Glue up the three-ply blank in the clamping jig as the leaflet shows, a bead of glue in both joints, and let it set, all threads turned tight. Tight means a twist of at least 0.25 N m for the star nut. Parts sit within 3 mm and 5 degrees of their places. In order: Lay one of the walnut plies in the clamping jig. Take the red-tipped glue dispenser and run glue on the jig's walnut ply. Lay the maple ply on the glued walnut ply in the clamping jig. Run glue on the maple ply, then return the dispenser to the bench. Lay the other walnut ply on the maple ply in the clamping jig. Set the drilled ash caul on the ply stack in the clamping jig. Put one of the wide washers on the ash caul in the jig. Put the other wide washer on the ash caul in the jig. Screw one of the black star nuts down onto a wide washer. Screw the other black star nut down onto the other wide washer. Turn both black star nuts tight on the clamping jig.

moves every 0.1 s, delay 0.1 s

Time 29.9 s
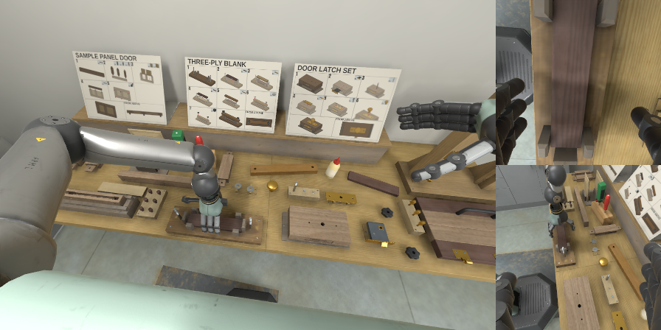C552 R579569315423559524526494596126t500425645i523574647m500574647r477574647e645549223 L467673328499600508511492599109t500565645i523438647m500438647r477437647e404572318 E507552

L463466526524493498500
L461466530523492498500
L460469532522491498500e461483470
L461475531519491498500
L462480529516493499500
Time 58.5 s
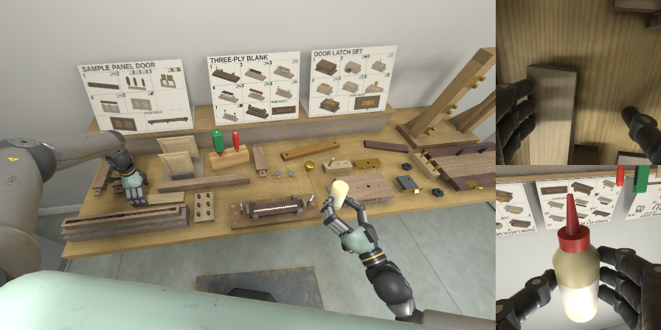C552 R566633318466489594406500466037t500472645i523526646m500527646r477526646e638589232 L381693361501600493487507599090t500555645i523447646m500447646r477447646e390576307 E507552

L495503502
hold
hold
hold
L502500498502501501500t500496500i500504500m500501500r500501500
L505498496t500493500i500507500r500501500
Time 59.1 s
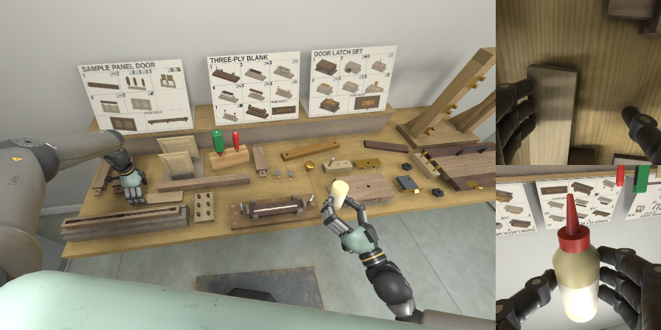C552 R566633318466489593406500466037t500472645i523526646m500527646r477526646e638589232 L380693361501600493487507599090t500555645i523448646m500447646r477447647e391577308 E507552

L510498494502501500500t500490500i500510500r500499500
L513499493502501500500t500490500i500501500
L515500492502501500500t500492500i500497500
L515501491502501500500t500494500i500496500
L514501491t500505500i500503500m500502500r500501500
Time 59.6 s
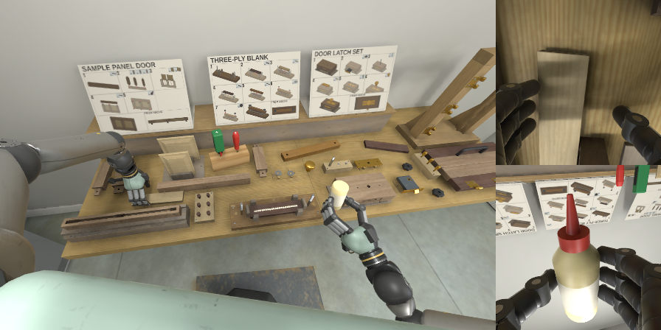C552 R566633318466489593406500466037t500472645i523526646m500527646r477526646e638589232 L386692358500600496489504599078t500544645i523453647m500448646r477447647e385574304 E507552

L514502492501501500500t500501500i500507500m500505500r500504500
L512504493501501500500t500504500i500503500m500503500r500503500
L510507494t500499500i500504500m500505500r500505500
L505509496501500500500i500505500m500505500r500507500
L502510498m500505500r500510500
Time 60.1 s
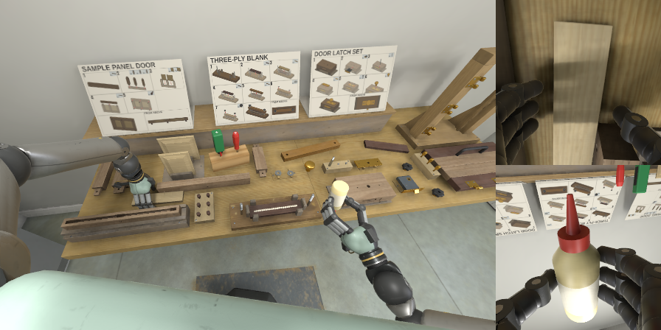C552 R566633318466489594406500466037t500472645i523526646m500527646r477526646e638589232 L393694355500600498490502599076t500545645i523456647m500452646r477450647e383573302 E507552

L500507499m500505500r500505500
Lt500497500i500502500m500505500r500505500
Lt500496500m500505500r500505500
Lt500497500i500502500m500501500r500502500
Lt500490499i500505500m500504500r500506500
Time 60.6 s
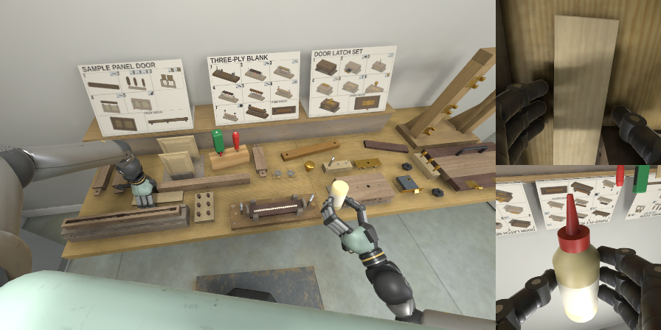C552 R566633318466489593406500466037t500472645i523526646m500527646r477526646e638589232 L393695355500600499490501599067t500544645i523461647m500459646r477457646e383575302 E507552

L500502498498500500500t500483498i500508499m500507500r500509500
L500501498t500482497i500508499m500509499r500511499
L500501498498500500500t500502500i500496500m500499500r500501500
Lt500509501
Lt500511502i500494501m500495501
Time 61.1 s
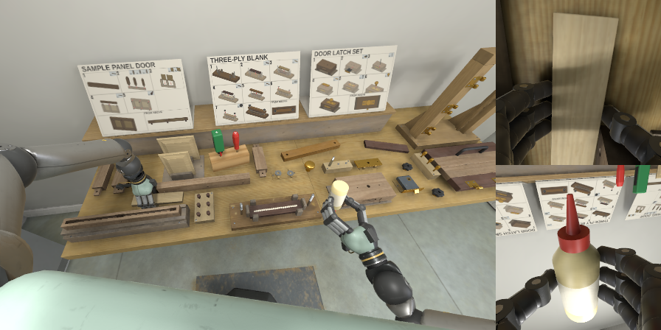C552 R566633318466489594406500466037t500472645i523526646m500527646r477526646e638589232 L393695355500600497490503599048t500532643i523466646m500466646r477465646e384575302 E507552

Lt500510501i500497500m500498500
Lt500508501i500499500
L500501500
hold
hold
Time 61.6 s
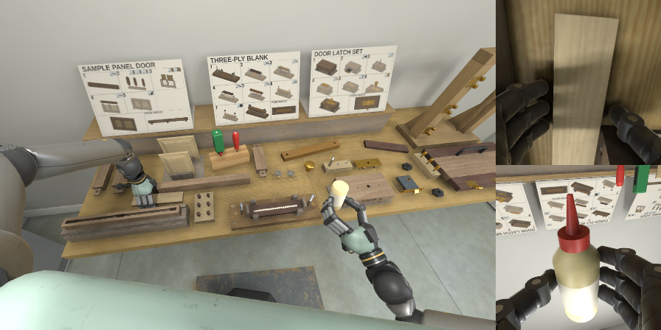C552 R566633318466489594406500466037t500472645i523526646m500527646r477526646e638589232 L393695354500600497490503599063t500543645i523461647m500462646r477462646e384575303 E507552

hold
Lt500501501
Lt500499500i500502500m500502500r500502500
Lt500496500i500505500m500505500r500505500
hold
Rt500529489 Lt500495500i500505500m500505500r500505500
Lt500495500i500505500m500505500r500505500
Lt500495500i500505500m500505500r500505500
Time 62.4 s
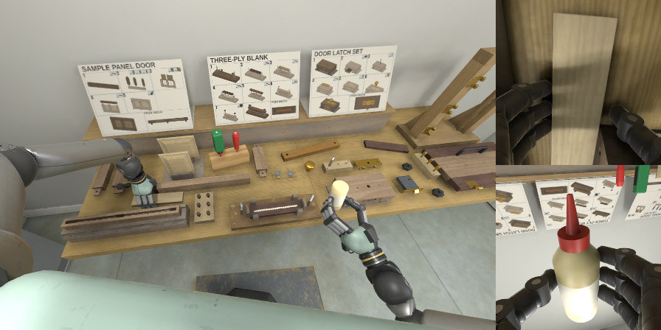C552 R566633318466489594406500466037t500472645i523526646m500527646r477525646e638589232 L393695355500600497490503599058t500541645i523466647m500466646r477466647e384575302 E507552

Lt500495500i500505500m500505500r500505500
Lt500495500i500505500m500505500r500505500
Lt500495500i500505500m500505500r500501500
Lt500495500i500505500m500499500r500499500
Lt500498500i500501500m500501500r500501500
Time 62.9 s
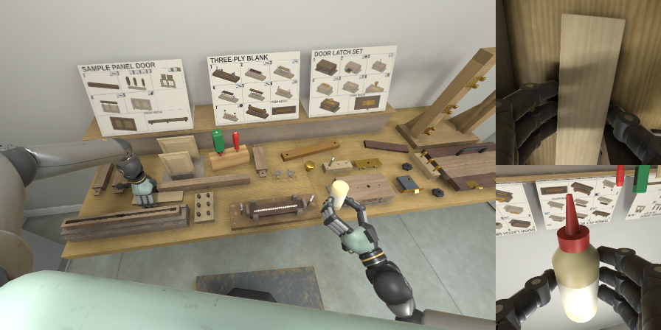C552 R566633318466489594406500466037t500471645i523526646m500527646r477525646e638589232 L393695355500600497490503599048t500537645i523473647m500471647r477471647e384574302 E507552

Lt500491498i500503499m500504499r500505499
Lt500485497i500507498m500508498r500508498
Lt500482496i500509498m500509498r500509498
L499498498i500509498m500509498r500509498
L499487497i500509498r500509498
L499476497
L500470498501499500500
L504468498503499500500
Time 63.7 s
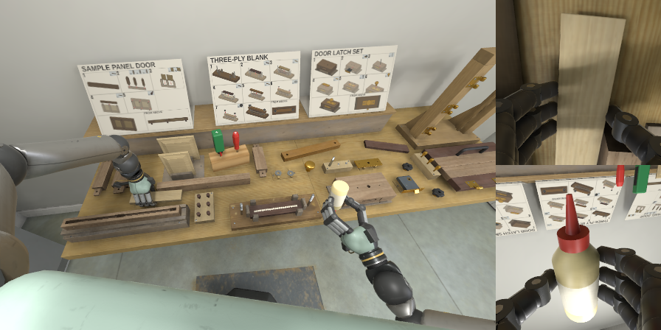C552 R566633318466489594406500466037t500471645i523526646m500527646r477525646e638589232 L393690354500600496490504599045t500536645i523473647m500473646r477473646e381571300 E507552

L515463498509500503500
L528462496516500505500
L543462495522500505500
L555465494525500503500
L561473493525501501500e496496495
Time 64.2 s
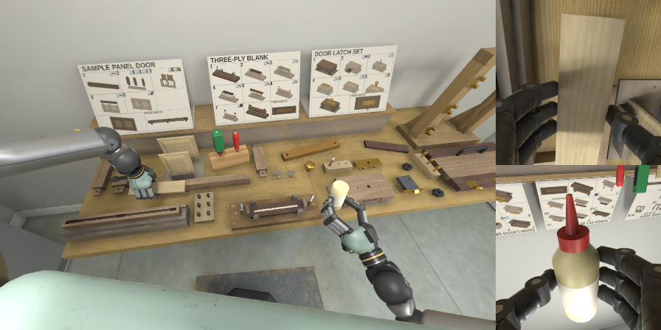C552 R566633318466489593406500466037t500471645i523526646m500527646r477525646e638589232 L404670353494598519490480597045t500536645i523473647m500473646r477473646e370562290 E507552

L563480494523501498500
L564485495519501495500
L564489494515502493500
L565491494511503491500
L565493495506503490500e524509527
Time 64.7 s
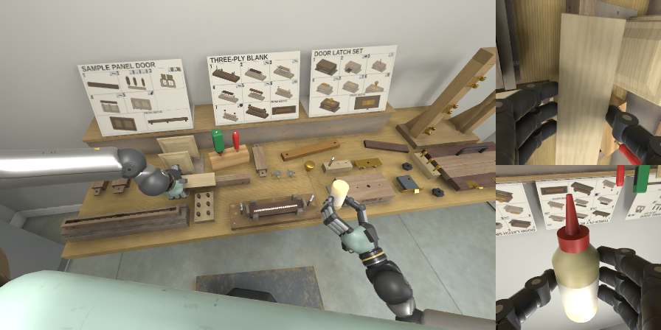C552 R566632318466489594406500466037t500471645i523526646m500527646r477525646e638589232 L438658351498584555489445583045t500535645i523473647m500473646r477473646e373565293 E507552

L566494496502503489500e532506531
L566494496497503490500
L566494496492503492500
L565495497488502494500e554501537
L565496498484502497500e563494537
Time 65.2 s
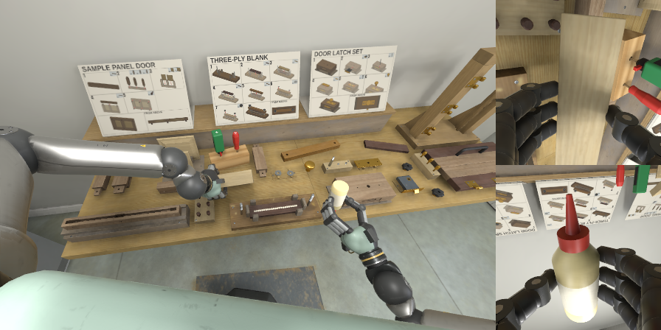C552 R566633318466489594406500466037t500471645i523526646m500527646r477525646e638589232 L475655349515583554483448584045t500535645i523473647m500473646r477473646e391570310 E507552

L566498498480501501500e573492535
L565503499476501506500e583492529
L561512498475501508500e588490520
L550526498477500509500e585495509
L536537498482500509500e579498500
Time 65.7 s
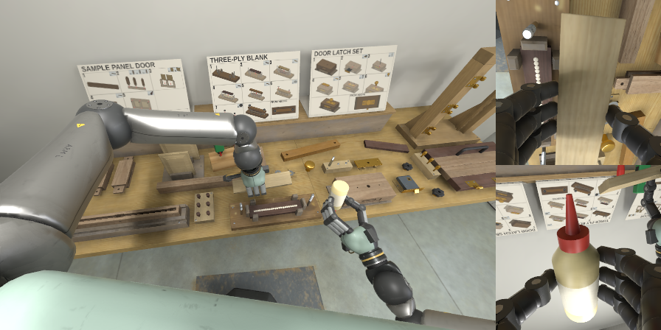C552 R566633318466489594406500466037t500471645i523526646m500527646r477525646e637589232 L509657348512598518486484598045t500535645i523473647m500473646r477473646e432568326 E507552

L520535499488500507500e559503494
L511525501493500504500
L503514499
L499504499500500500500
L498500500
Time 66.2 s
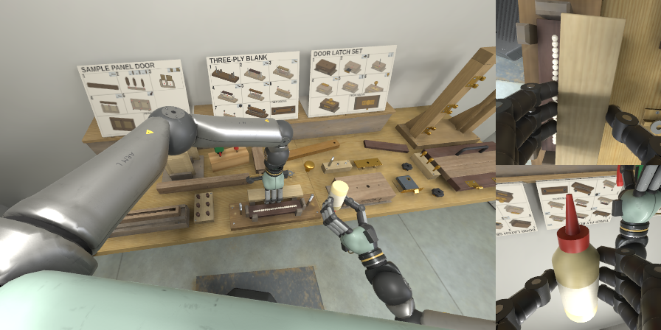C552 R566633318466489594406500466037t500471645i523526646m500527646r477525646e637589232 L521672347500600496487504599045t500535645i523473647m500473646r477473646e459571324 E507552

hold
L500501497
L500503489500499500500
L500505482
L500506479500499500500
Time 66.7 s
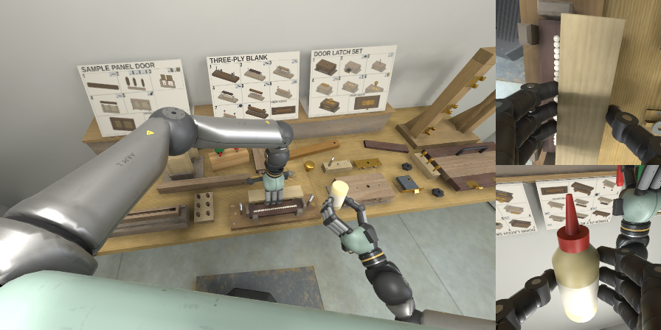C552 R566633318466489594406500466037t500471645i523526646m500527646r477525646e637589232 L521673346500600496486504599045t500535645i523473647m500473646r477473646e459571324 E507552

L501508480500499500500
L501511487
L500515494
L499515498
L499516499
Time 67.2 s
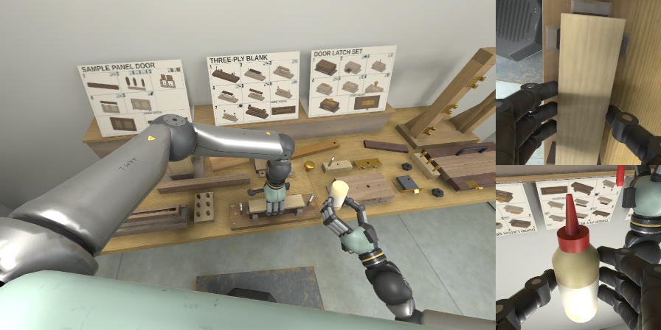C552 R566633318466489594406500466037t500471645i523526646m500527646r477525646e637589232 L522678338500600496485504599045t500535645i523473647m500473646r477473646e459575323 E507552

L499516499
L499513499
L498507499
hold
hold
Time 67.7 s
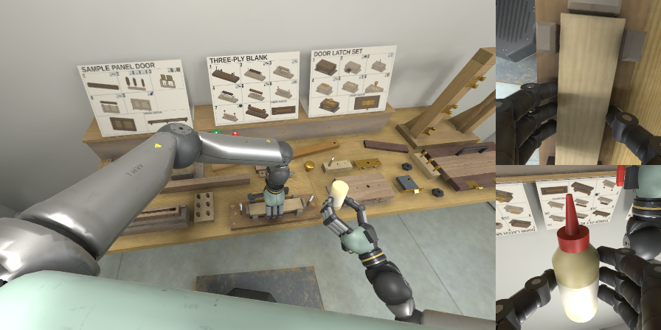C552 R566633318466489594406500466037t500471645i523526646m500527646r477525646e637589232 L522684338500600496485504599045t500535645i523473647m500473646r477473646e461579322 E507552

L499500500
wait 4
L499500499
hold
hold
hold
L499501499t500489498i500506499m500506499r500506499
L499502499t500497500i500501500m500501500r500501500
L499503499t500501500i500499500m500499500r500499500
hold
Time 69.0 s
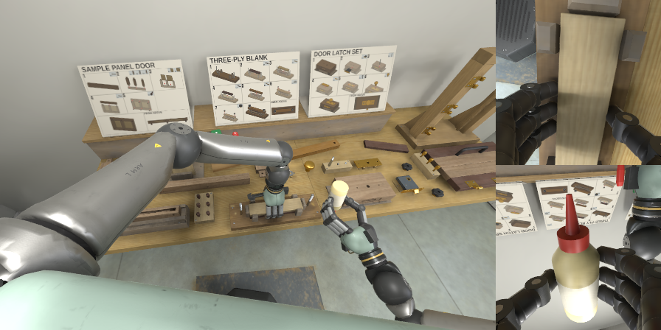C552 R566633318466489594406500466037t500471645i523526646m500527646r477525646e637589232 L522684338500600496485504599046t500536645i523472647m500472647r477472647e461579322 E507552

Lt500501500i500499500m500499500r500499500
Li500499500m500499500r500499500
Lt500504500i500496500m500496500r500496500
Lt500508500i500491500m500491500r500491500
Lt500507500i500491500m500491500
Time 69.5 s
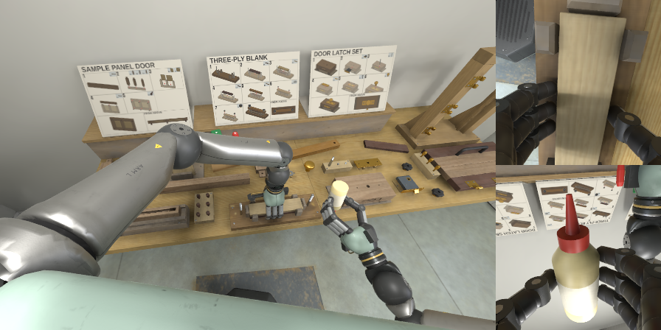C552 R566633318466489594406500466037t500471645i523526646m500527646r477525646e637589232 L522685338500600496485504599052t500539645i523469647m500469647r477469647e461580322 E507552

Lt500503500r500494500
Lt500499500
Lt500498500
Lt500497500
hold
L498497499
L498488499
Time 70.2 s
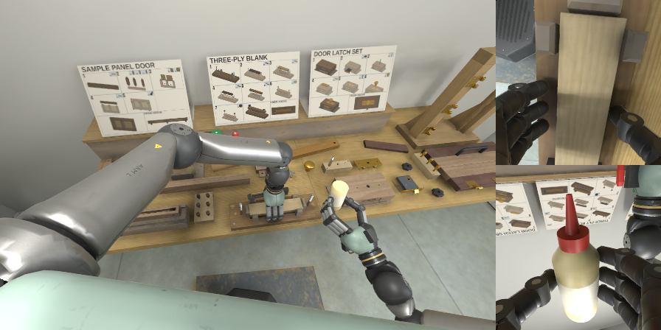C552 R566633318466489594406500466037t500471645i523526646m500527646r477525646e637589232 L522685338500600496485504599062t500541645i523462647m500461647r477462647e461580322 E507552

R495501500 L498479500501500499500
R484503504500500501500 L495474500503499498500
R471506509499500502500 L489472500507499495500
R459511514498500504500 L479469501514498491500e446490508
R452514517498499505500 L470467504520497488500e432494503
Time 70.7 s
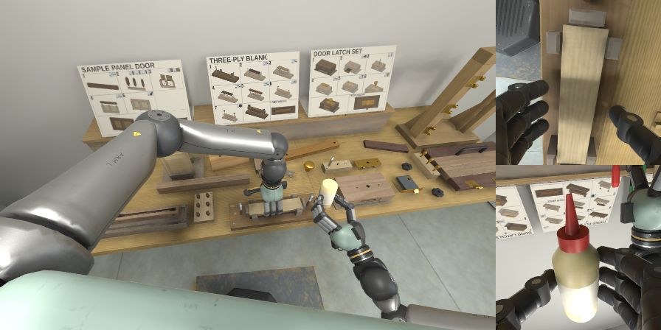C552 R557635321466489594406497466037t500471645i523526646m500527646r477525646e634594235 L519672339505600505484496599062t500541645i523462647m500461647r477462647e451573325 E507552

R446519518498499506500 L461464505523496487500
R445524519497499507500 L453464506524494487500
R445530518497499507500e457539523 L448469506522493489500
R447533518497500507500e453536522 L444476508519492492500
R451534517497500506500 L442483510514491495500
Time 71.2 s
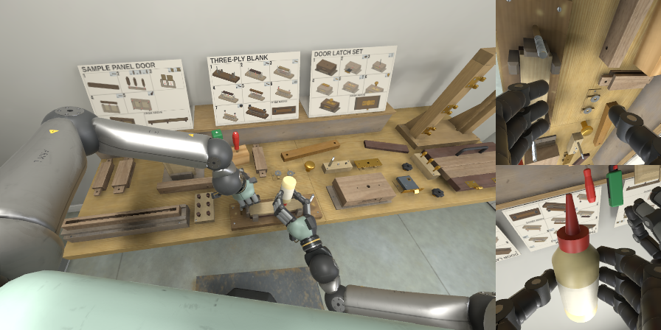C552 R530648331466489593408484464037t500471645i523526646m500527646r477525646e616615246 L497653343523586546470462587062t500541645i523462647m500461647r477461647e413569322 E507552

R455535516497499505500 L440489511509489498500
R465529512498499504500 L440493511505489502500
R476520507 L441494512502489504500e465484477
R488511503 L442495513501489505500
L442496512500489506500
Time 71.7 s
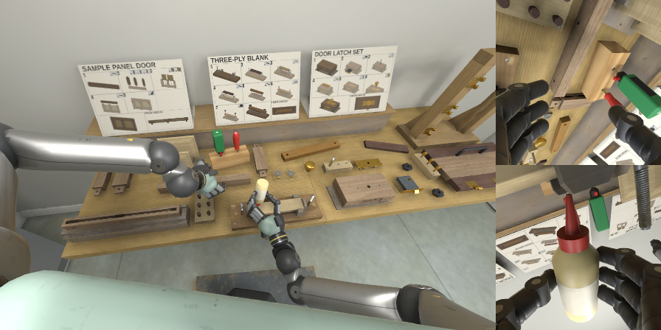C552 R510662338466489593410477464037t500471645i523526646m500526646r477525646e593629251 L464646350512579560454451574062t500541645i523462647m500461647r477461647e386565306 E507552

L444499511501490506500
L447502510502491504500
L459506507503494502500
L471507504503497501500
R501501499 L485505502
